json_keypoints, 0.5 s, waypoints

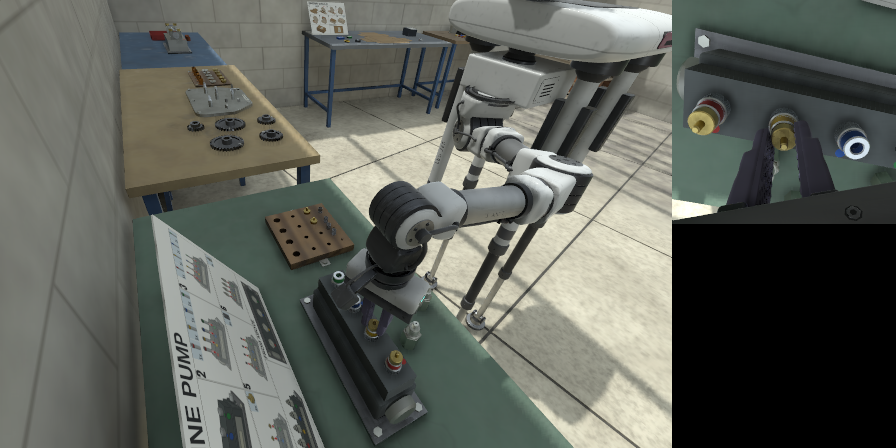R 810 254 145, 0 1 -100, 31 -95 -1, 18. Base. Camera 1063 439 596, -49 -60 -64, -81 58 8
{"arm": {"points": [809.7, 253.7, 264.8, 803.6, 272.6, 144.9, 815.5, 236.1, 144.7]}, "base": [0.0, 0.0, 0.000]}

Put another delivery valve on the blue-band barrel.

{"arm": {"points": [809.8, 253.8, 268.3, 801.3, 279.7, 148.4, 817.9, 229.0, 148.2]}}
